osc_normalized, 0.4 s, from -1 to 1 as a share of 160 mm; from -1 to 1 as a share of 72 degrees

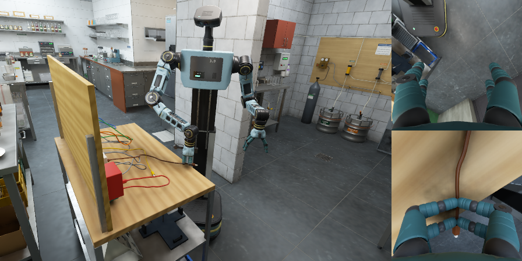R 354 -75 845, 1 -10 -99, -99 -11 0, 0, tips 19 -5 111, 19 7 111, -19 7 109, -19 -8 109. L 272 340 952, 0 0 -100, 0 100 0, 112, tips 19 66 131, 19 -66 131, -19 -66 131, -19 66 131. Base. Camera 1453 27 1540, -92 -5 -39, -7 100 5

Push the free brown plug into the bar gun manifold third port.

[0.010, -0.004, 0.048, 0.001, 0.001, -0.006, 1.00, 0.000, 0.013, -0.007, 0.000, -0.020, -0.020, 0.000, -0.018, -0.012, 0.000, 0.020, -0.018, 0.000, 0.000, 0.000, 0.000, 0.000, 0.000, -1.00, 0.000, 0.000, 0.000, 0.000, 0.000, 0.000, 0.000, 0.000, 0.000, 0.000, 0.000, 0.000, 0.000, 0.000, 0.000]
